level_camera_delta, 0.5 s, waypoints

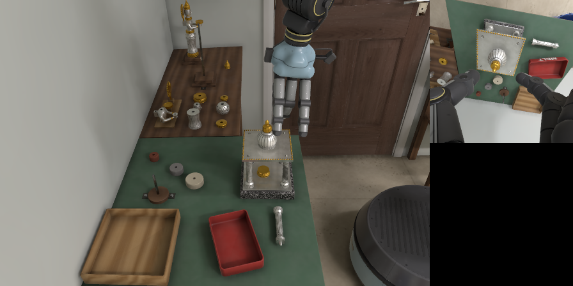R 128 508 784, -16 98 7, 2 8 -100, 62, tips 0 -50 176, 30 125 157, 0 36 178, -30 125 157. Camera 808, -5 62 78, 100 8 0

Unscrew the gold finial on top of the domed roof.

R471522524487561485461t500517499i500497502m500487497r500498502
